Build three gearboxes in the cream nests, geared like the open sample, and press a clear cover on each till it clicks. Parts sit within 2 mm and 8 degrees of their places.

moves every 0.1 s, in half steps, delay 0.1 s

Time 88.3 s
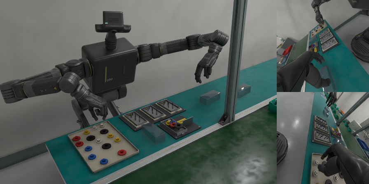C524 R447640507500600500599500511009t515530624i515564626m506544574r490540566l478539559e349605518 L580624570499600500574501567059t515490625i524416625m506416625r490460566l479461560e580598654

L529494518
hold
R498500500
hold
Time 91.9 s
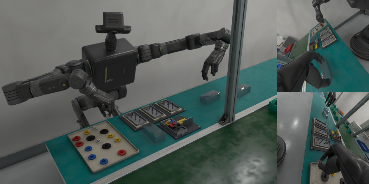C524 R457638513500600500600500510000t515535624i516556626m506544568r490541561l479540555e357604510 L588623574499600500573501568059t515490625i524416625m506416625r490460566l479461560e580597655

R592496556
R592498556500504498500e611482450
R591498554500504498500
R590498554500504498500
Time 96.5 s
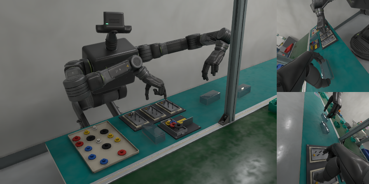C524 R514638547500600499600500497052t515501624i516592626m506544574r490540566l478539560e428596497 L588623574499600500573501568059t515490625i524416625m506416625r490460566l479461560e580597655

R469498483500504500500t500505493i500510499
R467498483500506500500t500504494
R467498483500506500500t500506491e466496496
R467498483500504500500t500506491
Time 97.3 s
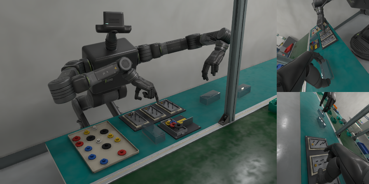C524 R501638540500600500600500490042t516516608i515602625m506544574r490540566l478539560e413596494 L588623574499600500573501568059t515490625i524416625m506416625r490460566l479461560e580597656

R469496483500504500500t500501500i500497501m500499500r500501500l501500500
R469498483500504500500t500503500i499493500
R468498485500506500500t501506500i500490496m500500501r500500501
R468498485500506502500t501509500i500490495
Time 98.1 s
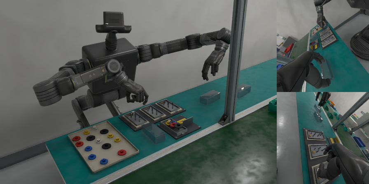C524 R488638532500600500599500484019t517529607i515581615m506544575r490540566l479539560e397598494 L588623574499600500573501568059t515490625i524416625m506416625r490460566l479461560e580597656

R479514491500502500500i501491498
R489508497i501489500
R496502499t500499499i500499499m500500499
Rt499500500i500500499
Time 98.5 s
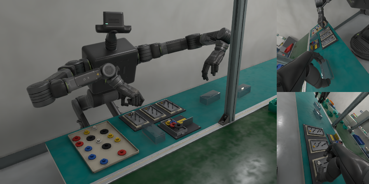C524 R484641530500600500599500483022t517519607i517569608m506544575r490540566l479539560e391600495 L588623574499600500573501568059t515490625i524416625m506416625r490460566l479461560e580597655

Rt500506500i500496500
Rt501510500i500496500
Rt502511500i501495500
Rt500501500i500499500
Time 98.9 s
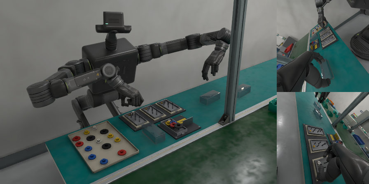C524 R484641530500600500599500483016t516524607i517565608m506544574r490540566l479539560e391600495 L588623574499600500573501568059t515490625i524416625m506416625r490460566l479461560e580597655

Rt500496500m500500501
R498498499t500499500i500498500
Rt500503500
hold
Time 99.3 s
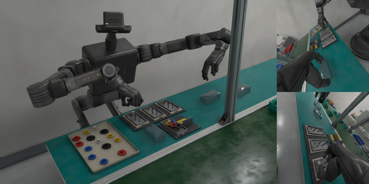C524 R484641530500600500599500483014t517525607i518564608m506543574r490540566l479539560e391600495 L588623574499600500573501568059t515490625i524416625m506416625r490460566l479461560e580597655

R496500501t500501500
Rt500502499i500497499m500500498r500500498l500501498
Rt501502500i500500501m500501500r500500499l500501500
R498506500496500501500t500502499i500498499m500500499
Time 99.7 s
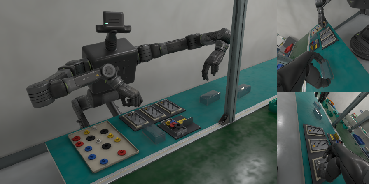C524 R484642530500600500599500483009t517529606i518562607m506543574r490540566l479539559e391600495 L588623574499600500573501568059t515490625i524416625m506416625r490460566l479461560e580597655

R500516500490500500500t501501500i500501500m500500501r500500501l500500501
R500526500484500502500t500501500i500501500
R500532500484500502500
R500528498488500501500
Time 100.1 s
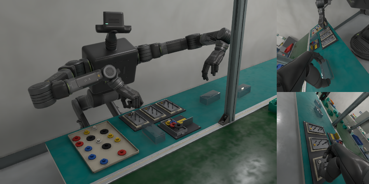C524 R484645529499600494599500483007t518531606i518562607m506543574r490540566l479540560e393601495 L588623574499600500573501568059t515490625i524416625m506416625r490460566l479461560e580597655

R498520499
R496512499
R498508499
hold
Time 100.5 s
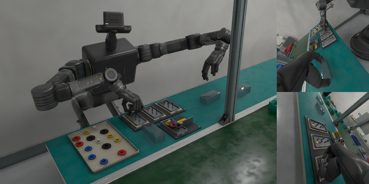C524 R484650529499599488599499483007t518531606i518562607m506543574r490540566l479539560e394604494 L588623574499600500573501568059t515490625i524416625m506416625r490460566l479461560e580597655

hold
hold
R496504501t500504500i500496501
hold
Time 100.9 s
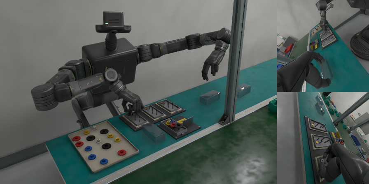C524 R484650529499599488599499483006t517532606i518562607m506543574r490540566l479539560e394604494 L588623574499600500573501568059t515490625i524416625m506416625r490460566l479461560e580597655

hold
Rt500502500i500496501
Rt500502501
Rt500497500i500497501
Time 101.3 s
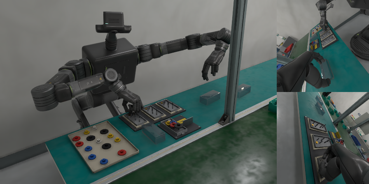C524 R485650529499599488599499483000t518535606i518558607m506543574r490540566l479539560e394604494 L588623574499600500573501568059t515490625i524416625m506416625r490460566l479461560e580597655

Rt500499499i500500501
Rt500501498i500498499m500500498r500501498l500500498
Rm500500497r500500497
R496500501t500503499m500500497l501500497
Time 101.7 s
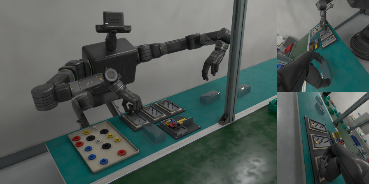C524 R485650529499599488599499483000t517535605i519557606m506543574r490540566l479539559e394604494 L588623574499600500573501568059t515490625i524416625m506416625r490460566l479461560e580597655

R496496501i500498500m500500497r500500497
R496490501i500497500m500500497r500500497l501500498
R496482501504500499500t501504499i501496499m500500497l500500498
R498476500506500499500i501496498m500500497r500500497l500500498
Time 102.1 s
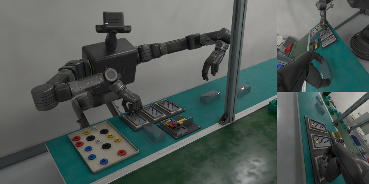C524 R484649529499599488599499483000t517535605i519556607m507544570r490540562l479540556e394603494 L588623574499600500573501568059t515490625i524416625m506416625r490460566l479461560e580597655

R497476497508500500500t501505499i501496498m500500497l500500498
R497478495508500500500m500500497r500501497l500501498
R496486491510500498500t500505498m500500497l500501498
R494492485510500498500i500495498r500501498l500501498
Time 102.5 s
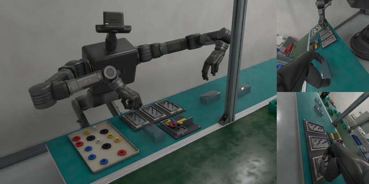C524 R484645528499600494599500483000t518536606i519556607m507544566r490540559l479540554e392602495 L588623574499600500573501568059t515490625i524416625m506416625r490460566l479461560e580597655

R494498485510500498500
R496500491m500501498r499501499l500501499
R497502497
R498502499
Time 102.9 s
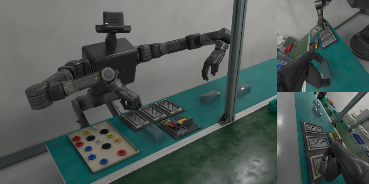C524 R483644526500600500599500483000t518536606i519556608m507544564r490541557l478541552e388603496 L588623574499600500573501568059t515490625i524416625m506416625r490460566l479461560e580597655

Ri501495497r500501499l500500499
hold
hold
R498500500
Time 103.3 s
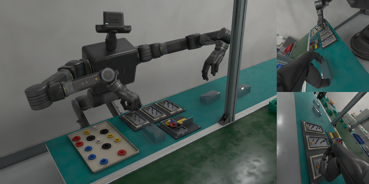C524 R483645526500600500599500483000t518536606i519556608m507545563r490542556l478542551e388603496 L588623574499600500573501568059t515490625i524416625m506416625r490460566l479461560e580597655

R498502500e500494500
hold
hold
R499498502502500500500
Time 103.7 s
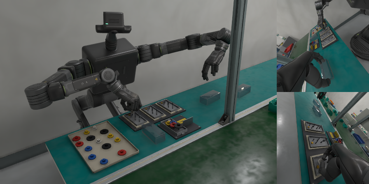C524 R483645525500600499599500483000t518536606i519556608m507545563r490542556l478541551e388602496 L588623574499600500573501568059t515490625i524416625m506416625r490460566l479461560e580597655

hold
R498498500
hold
R498502500
R498508500
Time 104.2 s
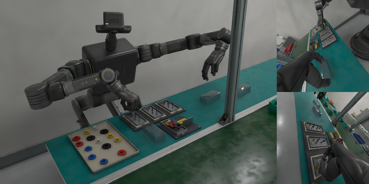C524 R484645526500600500599500483000t518536606i519556608m507545563r490542556l478541551e388602496 L588623574499600500573501568059t515490625i524416625m506416625r490460566l479461560e580597655

R498514500
R496516501t500504498i501496497r500501500
Rt500501499i500499499r500501500
R498502500t500499500i500501500r500499500
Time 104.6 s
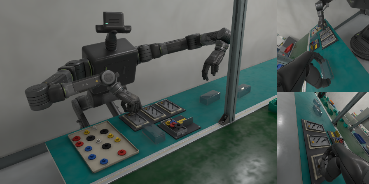C524 R484648526500600500599500483000t518536606i519556608m507545563r490542556l478541551e388604496 L588623574499600500573501568059t515490625i524416625m506416625r490460566l479461560e580597655

Rt500498500i500502500r500499500
Rt500497500i500503500
Rt500495500i499506500m500499504r500499502l500499501
Rt500497500m500499506r500499506l501498505
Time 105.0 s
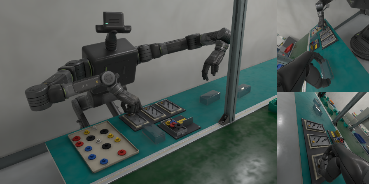C524 R484649526500600500599500483002t517534606i519558608m507545563r490542556l478541551e388604496 L588623574499600500573501568059t515490625i524416625m506416625r490460566l479461560e580597655

Rr500499506l501499504
Rm500500506l501498504
R496496501m500500506r500500502l500499504
Rr500500502
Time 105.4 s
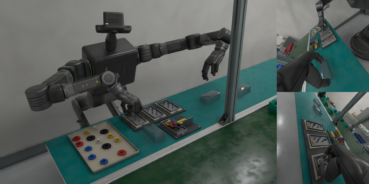C524 R484649526500600500599500483007t517531606i518563608m507543569r490541562l479540555e388604496 L588623574499600500573501568059t515490625i524416625m506416625r490460566l479461560e580597655

R496494501r500500502l500501503
R496492501r500500502l501500502
R496480501r500500502
R498466500
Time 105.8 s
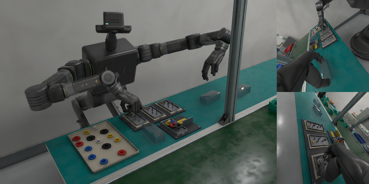C524 R483648526500600500599500483007t517531606i518563608m507543574r490541564l479539559e387604496 L588623574499600500573501568059t515490625i524416625m506416625r490460566l479461560e580597655

R498446500
R498432500
R498438500
R498454500
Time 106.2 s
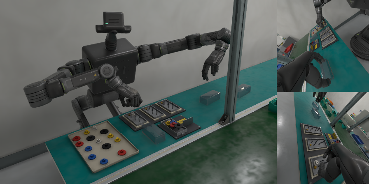C524 R483638526500600500599500483007t517531606i518563608m507543574r490541565l479539560e388599496 L588623574499600500573501568059t515490625i524416625m506416625r490460566l479461560e580597655

R498476500
hold
hold
hold
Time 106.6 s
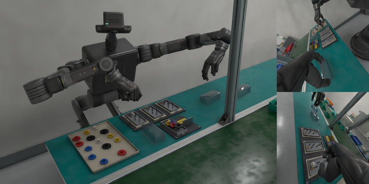C524 R483632526500600500599500483007t517531606i518563608m507543574r490541565l479539560e388596496 L588623574499600500573501568059t515490625i524416625m506416625r490460566l479461560e580597655

Rt500499501i499501502
Rt501493509i498509511
Rt501478517i497526517
Rt499464516i497535514
Rt500465508i500529505
Rt498477501i501518498
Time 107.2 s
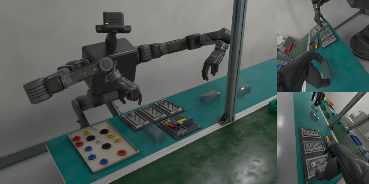C524 R483632526500600500599500483050t518504624i514594626m507543574r490541565l479539560e388596496 L588623574499600500573501568059t515490625i524416625m506416625r490460566l479461560e580597655

Rt498489498
hold
hold
hold
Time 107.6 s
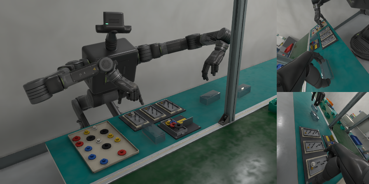C524 R483632526500600500599500483070t516488623i515601625m507543574r490541565l479539560e388596496 L588623574499600500573501568059t515490625i524416625m506416625r490460566l479461560e580597655

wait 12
R492498492500498500500t500506502i500499500
R486500483t500510503i500497501
R476502471500496500500t500514503i500493502m500500498r500500498l500501498
R471502464t500506500i500499499m500500501r500500501l500501500e456506513
